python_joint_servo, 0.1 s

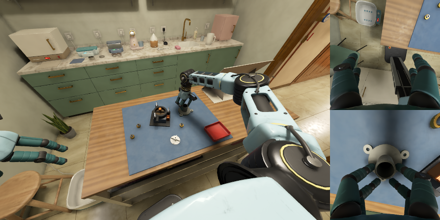R joints 88 53 -107 65 -83 73 92, 548 -412 51, -1 0 -100, -15 99 0, 40, tips 19 -28 131, 19 29 131, -19 17 129, -19 -18 129. L joints 130 63 -104 126 -63 98 -27, 352 213 296, 0 0 -100, 0 -100 0, 112, tips 19 66 131, 19 -66 131, -19 -66 131, -19 66 131. Torso joints 744. Base. Head -28 47. Camera 124 -38 585, 60 -33 -73, -47 -88 0
right.servo_j([1.543, 0.926, -1.874, 1.131, -1.442, 1.274, 1.612])
right.gripper.move(0.040)
right.move_thumb(0.019, -0.028, 0.131)
right.move_index(0.019, 0.029, 0.131)
right.move_middle(-0.019, 0.017, 0.129)
right.move_ring(-0.019, -0.018, 0.129)
left.servo_j([2.268, 1.097, -1.809, 2.195, -1.093, 1.703, -0.478])
left.gripper.move(0.112)
left.move_thumb(0.019, 0.066, 0.131)
left.move_index(0.019, -0.066, 0.131)
left.move_middle(-0.019, -0.066, 0.131)
left.move_ring(-0.019, 0.066, 0.131)
torso.move(0.744)
base.move(0.000, 0.000, 0.000)
head.move(-0.494, 0.812)

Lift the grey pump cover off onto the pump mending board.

right.servo_j([1.565, 0.938, -1.869, 1.149, -1.445, 1.297, 1.618])
right.gripper.move(0.052)
right.move_thumb(0.019, -0.033, 0.131)
right.move_index(0.019, 0.034, 0.131)
right.move_middle(-0.019, 0.030, 0.131)
right.move_ring(-0.019, -0.030, 0.131)
left.servo_j([2.269, 1.098, -1.809, 2.196, -1.092, 1.704, -0.477])
head.move(-0.491, 0.812)
